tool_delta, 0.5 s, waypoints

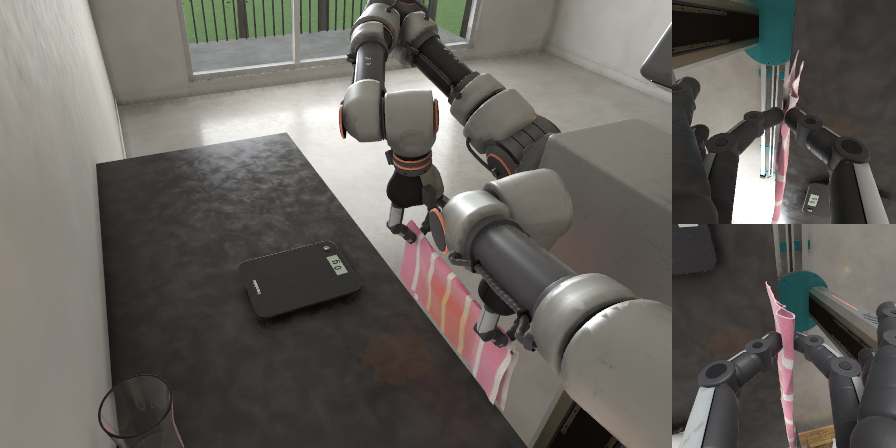R 157 522 666, 17 98 8, 90 -19 39, 0, tips 0 -9 145, 23 83 143, 0 8 148, -23 78 145. L 256 522 440, 17 98 7, -90 19 -39, 0, tips 0 10 145, 23 -77 146, 0 -8 147, -23 -78 145. Base. Camera 699, 2 60 80, 100 -3 0

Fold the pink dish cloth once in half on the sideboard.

R500500500500500500501t500510495i500500500m500483492r500500500 Lt500490496i500500500m500515493r500500500
